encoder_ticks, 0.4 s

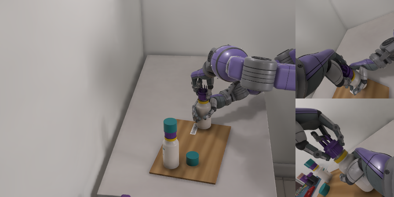R joints 68 34 -67 95 -5 -9 137, 560 54 80, 9 97 -24, 100 -9 0, 14, tips 16 30 122, 21 66 124, 4 52 124, -12 63 121. L joints 136 32 -114 100 81 -40 35, 559 18 163, 0 0 -100, -76 65 0, 32, tips 16 -22 124, 24 -69 125, 6 -69 125, -11 -43 56. Torso joints 400. Base. Camera 283 1551 1063, 27 -82 -51, -96 -29 -4
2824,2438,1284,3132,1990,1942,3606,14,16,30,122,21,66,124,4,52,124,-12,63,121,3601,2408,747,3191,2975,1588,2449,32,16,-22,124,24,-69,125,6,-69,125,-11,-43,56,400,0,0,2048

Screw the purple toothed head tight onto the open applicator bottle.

2888,2456,1214,3098,2027,2017,3614,0,17,46,118,21,59,122,4,48,122,-12,61,121,3418,2412,985,3006,3303,1426,1690,17,17,-44,119,23,-57,122,6,-59,122,-11,-43,56,401,0,0,2048
